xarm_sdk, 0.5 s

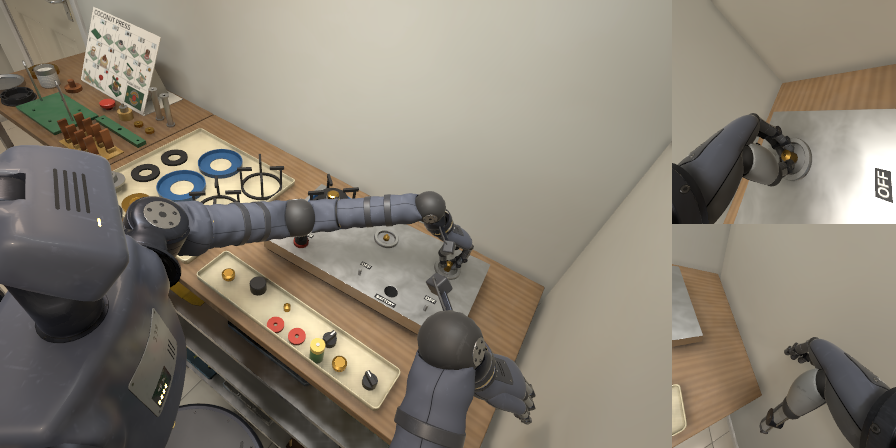R 608 -58 273, 0 0 -100, 100 0 0, 96, tips 15 -12 123, 21 106 124, 4 106 125, -13 107 122, -28 104 102. L 732 356 85, 0 0 -100, -100 -10 0, 9, tips 14 -35 124, 25 -58 126, 7 -60 125, -10 -41 61, -21 -40 55. Base. Camera 323 -285 871, 10 70 -71, 99 -6 9
right.set_servo_cartesian([607.8, -58.2, 272.9, -179.9, 0.0, 90.0])
right.set_gripper_position(850)
right.move_thumb(15.0, -12.0, 123.1)
right.move_index(21.1, 105.6, 124.2)
right.move_middle(4.0, 106.3, 125.3)
right.move_ring(-12.5, 106.7, 121.6)
right.move_little(-28.1, 104.4, 102.2)
left.set_servo_cartesian([732.5, 355.7, 85.5, 179.8, 0.2, -84.5])
left.set_gripper_position(79)
left.move_thumb(14.2, -35.1, 123.8)
left.move_index(24.5, -58.4, 126.1)
left.move_middle(6.6, -59.6, 125.2)
left.move_ring(-9.6, -40.6, 60.7)
left.move_little(-21.0, -39.7, 55.1)
base.move(0.0, 0.0, 0.0)

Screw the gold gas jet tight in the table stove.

right.set_servo_cartesian([607.5, -58.7, 273.1, -179.9, 0.0, 90.0])
left.set_servo_cartesian([733.1, 356.2, 86.0, 179.8, -0.1, -126.1])
left.set_gripper_position(0)
left.move_thumb(16.5, -48.6, 119.1)
left.move_index(22.3, -49.5, 123.1)
left.move_middle(6.3, -52.0, 122.0)
left.move_ring(-9.6, -41.0, 57.3)
left.move_little(-21.1, -40.7, 52.0)
base.move(-0.1, 0.0, 0.0)
